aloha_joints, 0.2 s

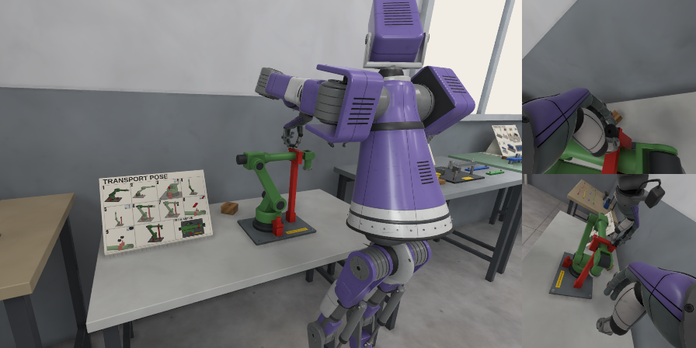R joints 58 54 -32 100 89 -84 -33, 453 -234 391, -2 -3 -100, 42 91 -3, 41, tips 15 19 124, 24 75 125, 6 75 126, -10 40 66. L joints 111 10 -105 91 66 -92 114, 507 -5 392, -1 1 -100, -84 -54 0, 20, tips 16 -29 124, 24 -64 125, 6 -64 125, -10 -40 63. Torso joints 526. Base. Camera -552 679 614, 86 -43 -29, -43 -90 4
[1.936, 0.176, -1.835, 1.581, 1.155, -1.601, 1.992, 0.21, 0.016, -0.029, 0.124, 0.024, -0.064, 0.125, 0.006, -0.064, 0.125, -0.010, -0.040, 0.063, 1.013, 0.943, -0.560, 1.742, 1.547, -1.468, -0.573, 0.43, 0.015, 0.019, 0.124, 0.024, 0.075, 0.125, 0.006, 0.075, 0.126, -0.010, 0.040, 0.066, 0.526, 0.000, 0.000, 0.000]

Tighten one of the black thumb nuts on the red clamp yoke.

[1.939, 0.348, -1.829, 1.753, 1.047, -1.323, 1.610, 0.06, 0.016, -0.045, 0.119, 0.022, -0.054, 0.123, 0.006, -0.057, 0.122, -0.010, -0.040, 0.060, 1.013, 0.943, -0.561, 1.743, 1.546, -1.468, -0.572, 0.43, 0.015, 0.019, 0.124, 0.024, 0.075, 0.125, 0.006, 0.075, 0.126, -0.010, 0.041, 0.065, 0.526, 0.000, 0.000, 0.000]
